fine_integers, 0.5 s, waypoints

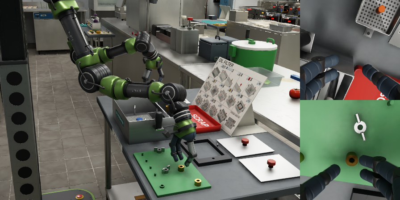R 443 -675 55, 0 0 -100, -28 96 0, 28, tips 0 -23 145, 12 22 146, -12 22 146. L 534 -65 140, -2 -1 -100, 96 27 -2, 35, tips 0 27 146, 12 -25 146, -12 -25 146. Base. Camera -6 -1649 650, 30 90 -33, 95 -31 2
44286,-67470,5492,-4401,31105,53,2783,0,-2320,14500,1152,2177,14622,-1151,2170,14622,53393,-6526,14028,-18972,-24914,225,3499,0,2696,14553,1152,-2523,14649,-1151,-2503,14613,0,0,0

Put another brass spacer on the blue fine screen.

44251,-67428,5525,-4403,31105,45,2792,0,-2360,14505,1151,2169,14628,-1152,2179,14618,69024,7640,6914,-18934,-25089,28,3503,0,2721,14558,1152,-2473,14644,-1152,-2429,14610,-3,-5,4
